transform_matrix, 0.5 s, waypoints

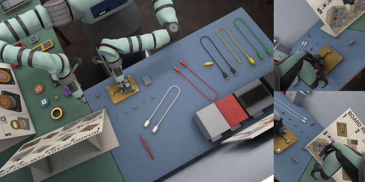R 467 -307 92, 0 0 -100, 100 -5 0, 15, tips 14 20 91, 14 59 92, 5 37 62. L 457 -136 21, -10 -10 -99, -99 -1 10, 13, tips 15 -21 90, 14 -57 91, 5 -37 62. Base. Camera 846 -132 1000, -29 5 -95, 46 88 -10
right matrix: 0.047 0.999 0.001 0.467 0.999 -0.047 -0.004 -0.307 -0.004 0.001 -1.000 0.092; gripper: 0.015; thumb: 0.014 0.020 0.091; index: 0.014 0.059 0.092; middle: 0.005 0.037 0.062
left matrix: 0.019 -0.995 -0.100 0.457 -0.995 -0.009 -0.098 -0.136 0.096 0.101 -0.990 0.021; gripper: 0.013; thumb: 0.015 -0.021 0.090; index: 0.014 -0.057 0.091; middle: 0.005 -0.037 0.062
base: 0.000 0.000 0.000

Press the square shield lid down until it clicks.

right matrix: 0.047 0.999 0.001 0.467 0.999 -0.047 -0.006 -0.307 -0.006 0.001 -1.000 0.092
left matrix: 0.019 -0.995 -0.100 0.454 -0.995 -0.009 -0.097 -0.132 0.096 0.102 -0.990 0.023; gripper: 0.014; thumb: 0.015 -0.020 0.090; middle: 0.005 -0.036 0.062
